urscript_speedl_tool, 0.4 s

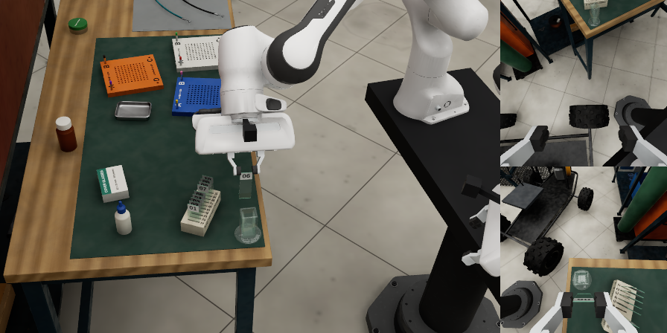R 20 915 942, 8 71 -70, -99 -1 -13, 24. L 412 854 718, -58 79 17, 37 7 93, 80. Camera 1080, 2 69 72, 100 -3 0

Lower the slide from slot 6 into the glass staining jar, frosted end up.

speedl(in_tool([-0.005, -0.009, 0.008, 0.02, 0.00, -0.02]), a=5) # right
rq_move(203) # right
speedl(in_tool([0.000, 0.000, 0.000, 0.00, 0.00, 0.00]), a=5) # left
rq_move(0) # left
